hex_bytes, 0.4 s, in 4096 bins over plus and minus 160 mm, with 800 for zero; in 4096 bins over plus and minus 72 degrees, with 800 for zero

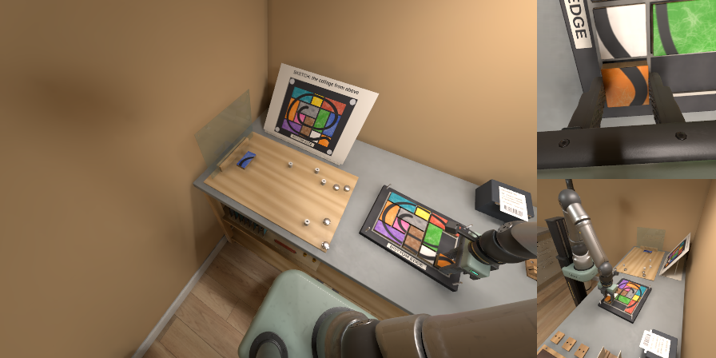R 544 646 137, 0 100 0, 61 0 80, 41. Base. Camera 690, 0 82 57, 100 0 0

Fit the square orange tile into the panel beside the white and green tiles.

7FD802867800800800BB4800800800
